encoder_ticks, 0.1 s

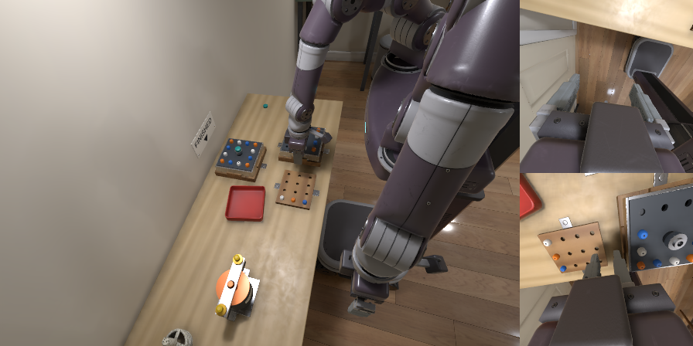R joints -42 45 21 101 -2 13 45, 336 55 89, 1 0 -100, -2 -100 0, 27. L joints 75 7 27 120 0 26 -74, 137 471 245, 0 1 -100, 0 -100 -1, 94. Torso joints 801. Base. Camera 226 624 800, 26 -54 -80, -95 -27 -12
1574,2559,2290,3196,2022,2191,2559,27,2897,2123,2356,3410,2044,2341,1202,94,801,0,0,2048

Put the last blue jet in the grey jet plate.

1492,2608,2272,3130,2045,2224,2618,26,2898,2123,2356,3410,2045,2342,1201,94,801,0,0,2048
